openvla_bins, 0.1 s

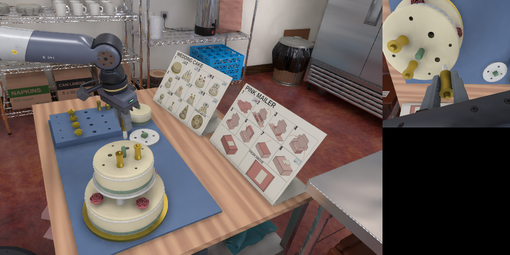R -191 -9 815, 4 76 65, -75 -41 52, 20. Base. Camera 1502, 9 -84 -53

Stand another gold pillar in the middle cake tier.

129 132 128 128 128 128 0 128 128 128
